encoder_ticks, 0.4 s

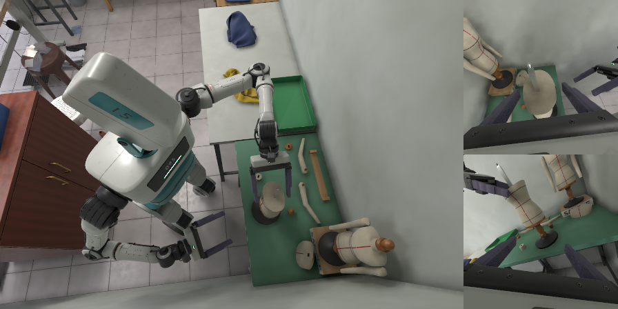R joints -18 30 -10 127 -100 39 -16, 391 -61 918, 52 82 -22, 57 -53 -63, 128. L joints 85 61 -72 121 -94 59 13, 495 118 1080, 46 -54 -71, -76 -65 0, 112. Torso joints 380. Base. Camera 487 -127 1950, -22 33 -92, 85 52 -2
1839,2395,1931,3490,910,2493,1867,128,3018,2739,1225,3430,977,2716,2194,112,380,0,0,2048

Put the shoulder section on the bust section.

2105,2313,1834,3411,549,2662,2115,128,3066,2831,1288,3447,1113,2780,2121,112,380,0,0,2048
